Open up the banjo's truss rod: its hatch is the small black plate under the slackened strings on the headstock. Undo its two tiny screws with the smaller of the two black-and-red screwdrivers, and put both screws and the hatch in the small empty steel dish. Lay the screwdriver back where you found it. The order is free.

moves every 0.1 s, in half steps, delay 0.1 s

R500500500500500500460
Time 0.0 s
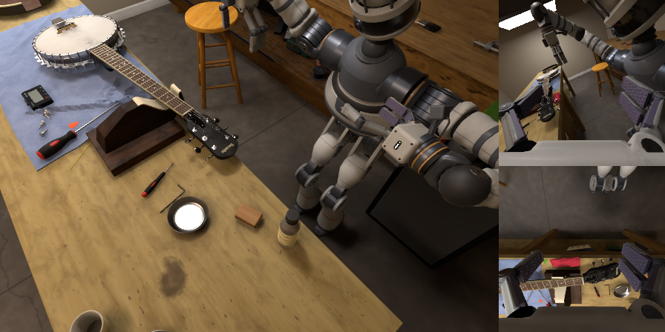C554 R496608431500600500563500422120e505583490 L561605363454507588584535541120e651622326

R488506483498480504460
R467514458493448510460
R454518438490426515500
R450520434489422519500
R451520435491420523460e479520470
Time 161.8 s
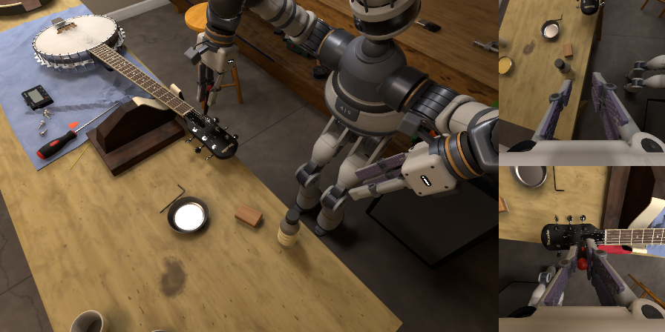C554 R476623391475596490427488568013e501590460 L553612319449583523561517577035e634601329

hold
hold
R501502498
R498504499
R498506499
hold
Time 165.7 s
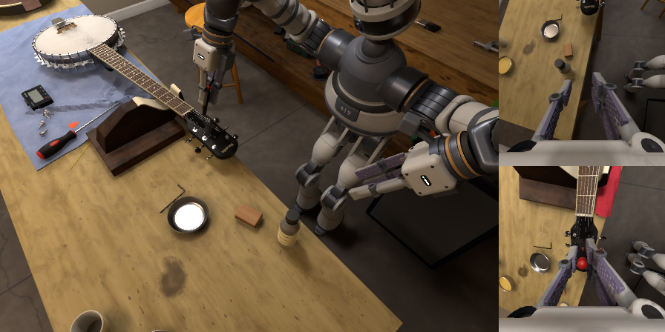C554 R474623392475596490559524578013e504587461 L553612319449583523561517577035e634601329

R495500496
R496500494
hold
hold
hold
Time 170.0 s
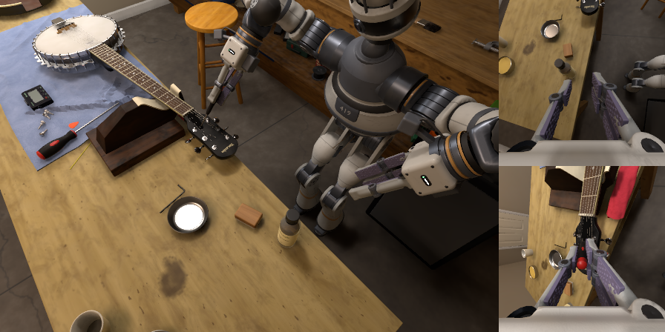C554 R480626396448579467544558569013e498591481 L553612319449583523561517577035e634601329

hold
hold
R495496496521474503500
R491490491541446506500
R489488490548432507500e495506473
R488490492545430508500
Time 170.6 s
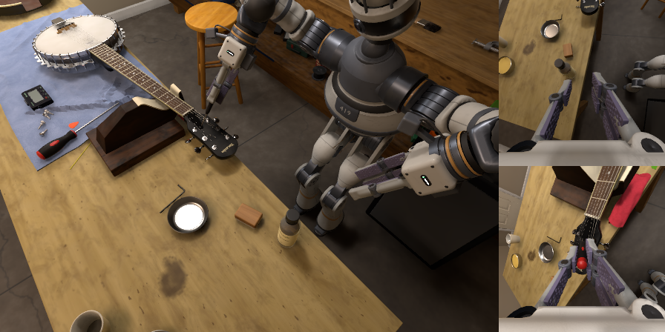C554 R479625395454584471522543587013e498590478 L553612319449583523561517577035e634601329

R488492492543430507500
R489492490541428506500
R489494490538426505500
R488496492536424504500e497510465
R488496492535422501500e497512461
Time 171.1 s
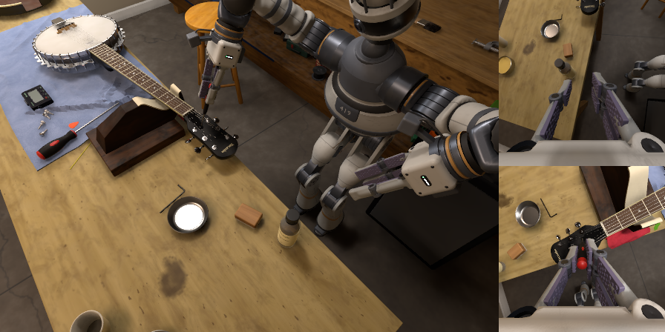C554 R476623393467592477459508591013e498591471 L553612319449583523561517577035e634601329

R488496492530428501500e499510460
R495498493519454502500e503504475
hold
hold
hold
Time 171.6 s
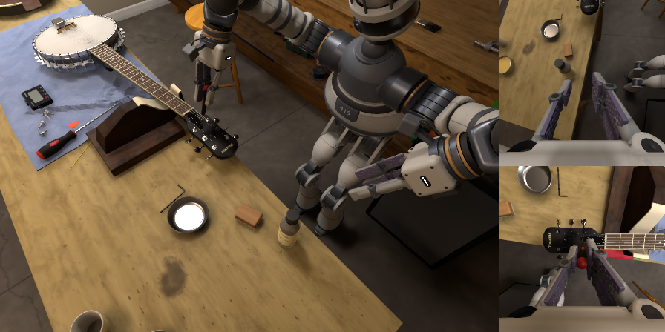C554 R474622391475595482425493566013e497593463 L553612319449583523561517577035e634601329

R499502502
R497504501
R497504501
R500504500
R503504499
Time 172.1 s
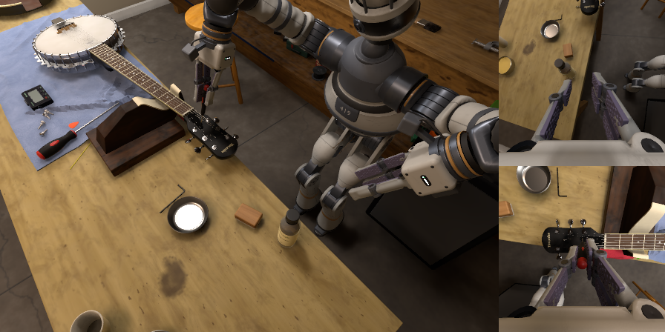C554 R474623392475595482426493566013e497594464 L553612319449583523561517577035e634601329

R505502498
R505500498
R506500496
R509502495
R510504494
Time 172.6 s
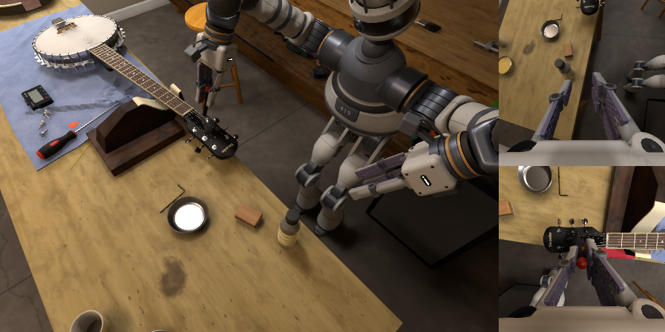C554 R475623391475595482426493566013e497594464 L553612319449583523561517577035e634601329

R511502492
R512502493
R512502493
R512504493
R508502493
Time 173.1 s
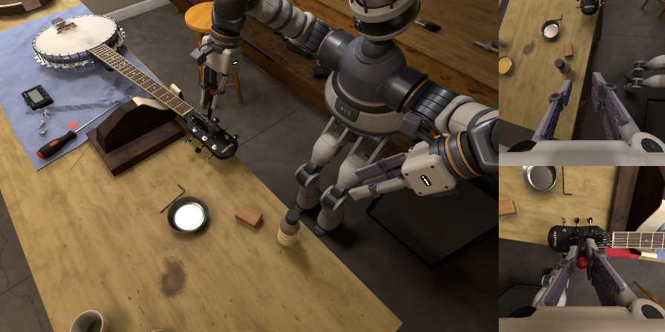C554 R478624389475595482426493566013e498593462 L553612319449583523561517577035e634601329

R505502494
R504502495
R504502495
R503500495
R503500495
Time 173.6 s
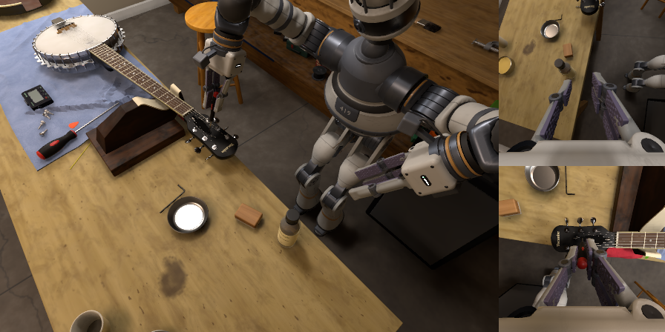C554 R480625388475595482426493566013e498593461 L553612319449583523561517577035e634601329

R504502495
R507502495
R508502493
R508502493
R504502495
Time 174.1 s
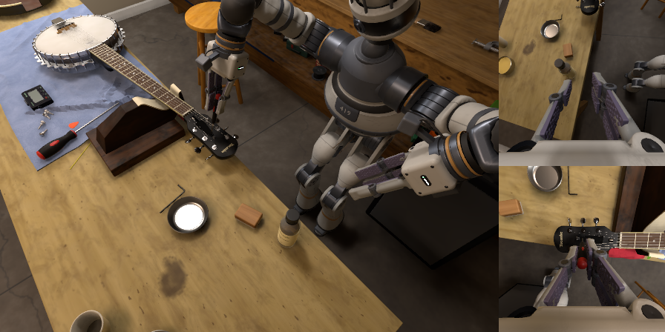C554 R481625386475595482426492566013e499593460 L553612319449583523561517577035e634601329

hold
hold
hold
R504500497
R507502495
R509502491
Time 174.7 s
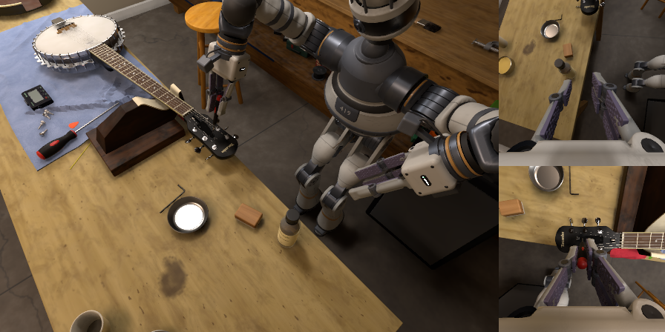C554 R482625385475595482426493566013e499593459 L553612319449583523561517577035e634601329

R511502490
R511504490
R511504490
R510502489
R510502489
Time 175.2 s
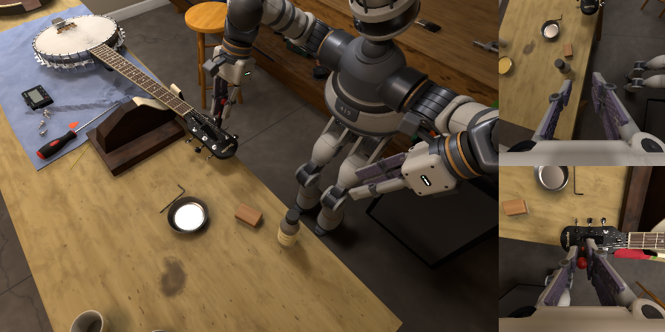C554 R485626383475595482426492566013e500592457 L553612319449583523561517577035e634601329

R511504490
R511504490
R511504490
R510504489
R511504490
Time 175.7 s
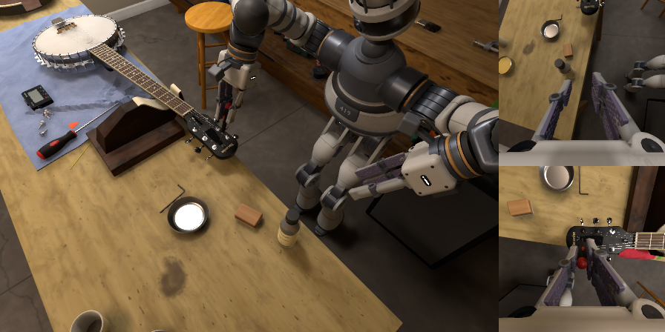C554 R487627380475595482426492566013e501592455 L553612319449583523561517577035e634601329

R511504492
R507502495
hold
hold
hold
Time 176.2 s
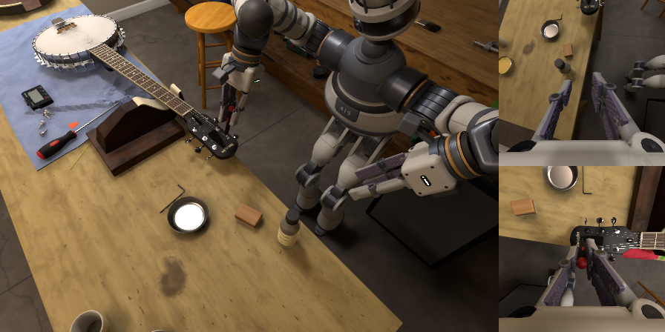C554 R489627378475595483426492566013e502592453 L553612319449583523561517577035e634601329

hold
R496500503 L470510526497500496486
R493498505 L441522554495500493500
R490498506e492508503 L426526567494500490500e453482506
R492498507e492508503 L427526565493500492500e447482508
R493500505e496502505 L428526563495500493500e443480513
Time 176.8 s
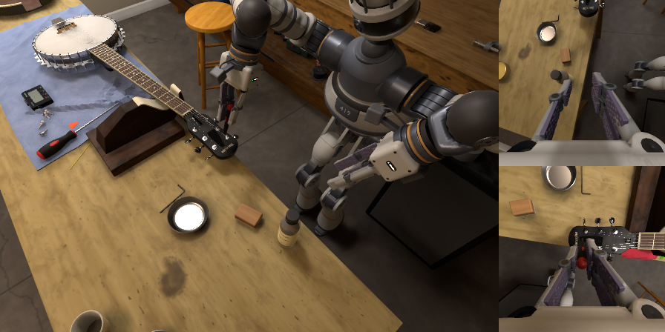C554 R488627379475595482426493566013e501592454 L543615328453586520562516577031e628598330

R495498506 L430526564495500493500e439480517
R497488505 L428524567494502495500e434480522
R496478509499498497500 L427526565492502494500e430482526
R482462529494496495500 L427526565493500492500
R462452555486496491500 L427524565495500493500
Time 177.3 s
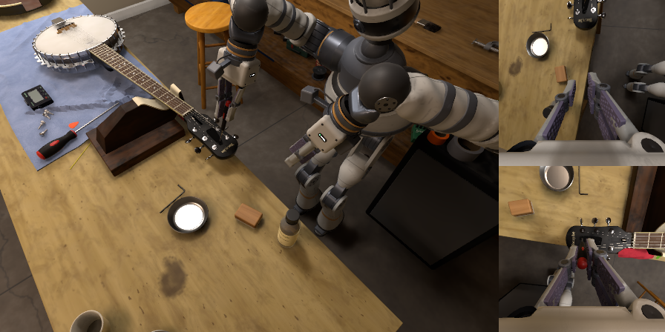C554 R487626381475595482425493566013e501592455 L526621343459590515564516575021e611593335

R448454572481494489500 L426526567494500495500
R444462575481492489500 L430526564494500495500
R441466572482492487500 L435528557495500493500e422504547
R443470568482492487500 L440528551495500493500e425512546
R463484544488496492500 L447530541496498494500
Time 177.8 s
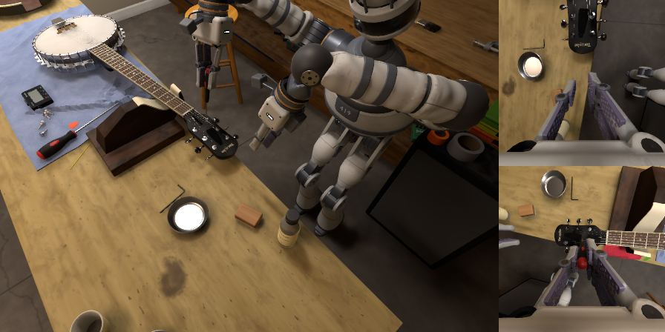C554 R476614396485593468422509562013e495594475 L507628360466593510565516574021e590590347

L457532530499498493500
R498498499500500500500 L465534517501500494500
L470536512502500492500
L472536513502500492500
L474534512500500491500
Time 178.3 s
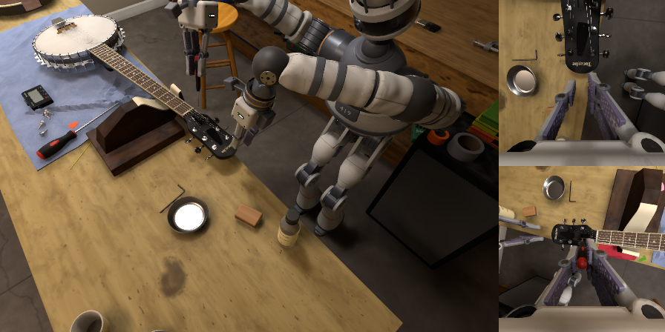C554 R469611404491591460421518558013e494596480 L495637369474596509566511574021e575595357

L473534509499500493500
L473532509501500494500
L481522507500500496500
hold
L500500500
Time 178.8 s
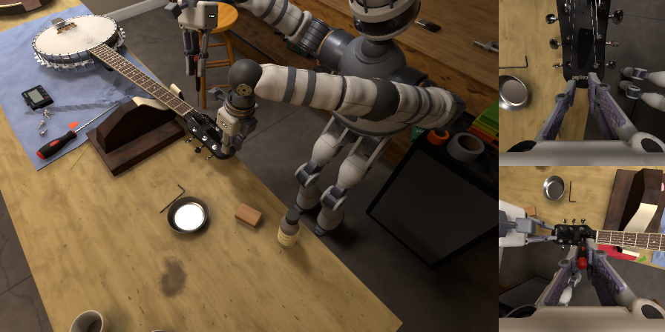C554 R469611404491591460421517559013e494596479 L488646371482598510567505574021e565603366

R502500501
hold
hold
L500506500503500499500
L499512497504500497500
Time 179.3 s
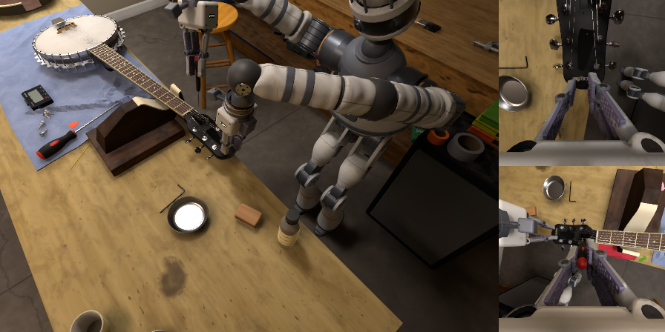C554 R469611404491591460421518559013e494596480 L488646371481598509567506574021e565603366

L499516497504502495500
L498514499
L499510502503500499500
hold
L497508501
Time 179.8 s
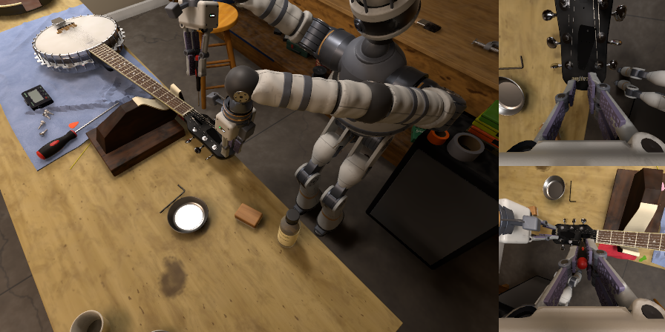C554 R470611404491591460421517558013e494596480 L488648371483598512567502574020e564605366

hold
hold
L497504501
L497502501
hold
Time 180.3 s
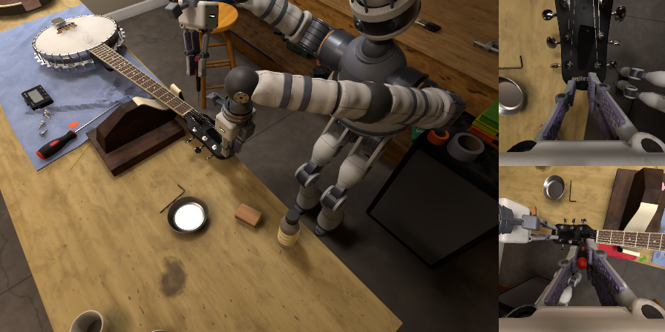C554 R470611404491591460421517558013e494596480 L488648371484598513567502574020e563606367

L496502503
hold
hold
hold
L497502501500500500479
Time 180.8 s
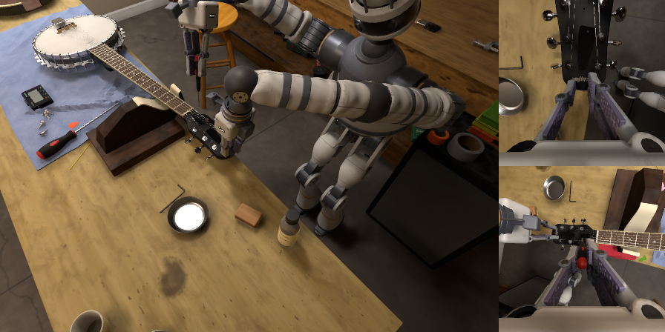C554 R470611404491591460421517558013e494596480 L488648371484598512567502574021e563606367

hold
hold
hold
hold
hold
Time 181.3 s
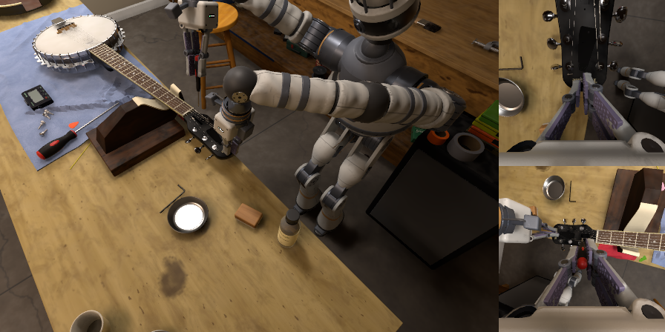C554 R470611404491591460421517558013e494596480 L488648371484598512567502574004e563606367

hold
hold
hold
hold
L502496501
L503490499
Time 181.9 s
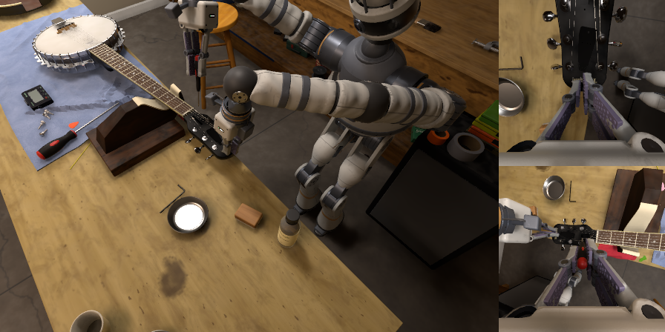C554 R470611404491591460421517558013e494596480 L488648371484598512567502574004e563606367

L503484499496500503500
L504484500493498505500
L504488500
hold
hold
